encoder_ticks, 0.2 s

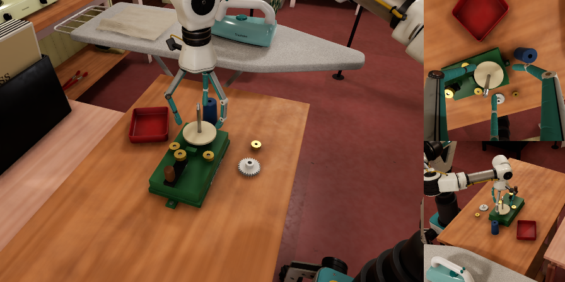R joints 112 34 -100 89 -78 89 8, 572 -87 113, 0 0 -100, -69 -72 0, 98, tips 0 -56 199, 48 28 199, -48 27 199. Torso joints 243. Camera 286 424 598, 32 -64 -70, -90 -44 -1
3326,2437,913,3064,1158,3058,2137,98,0,-56,199,48,28,199,-48,27,199,243

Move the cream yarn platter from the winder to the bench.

3304,2416,903,3072,1144,3029,2243,99,0,-56,199,48,28,199,-49,28,199,243
